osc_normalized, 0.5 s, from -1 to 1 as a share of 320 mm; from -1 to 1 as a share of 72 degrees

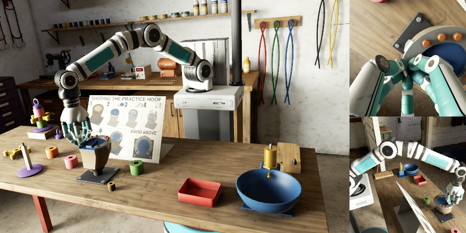R 653 -328 164, 0 0 -100, 25 97 0, 12, tips 0 -14 146, 14 -5 146, 8 12 146, -8 11 147, -13 -4 146. Base. Camera 1463 436 596, -87 -37 -33, -36 93 -9

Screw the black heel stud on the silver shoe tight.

[-0.002, -0.002, 0.000, -0.001, 0.001, -0.785, 1.00, 0.000, 0.003, -0.004, -0.004, 0.001, -0.004, 0.000, 0.000, 0.000, 0.000, 0.000, 0.000, 0.000, 0.000, 0.000, 0.000, 0.000, 0.000]
